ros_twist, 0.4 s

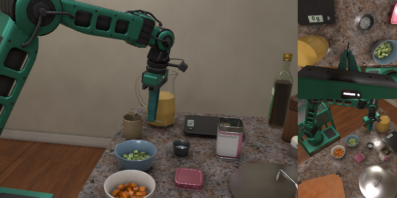R 650 381 87, -9 1 -100, -18 -98 0, 7. Camera 787 -543 491, -15 93 -34, 99 16 1

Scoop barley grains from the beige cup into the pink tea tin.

twist: {linear: {x: -0.001, y: 0.000, z: 0.002}, angular: {x: 0.03, y: 0.08, z: 0.00}}
gripper: {position: 0.000}
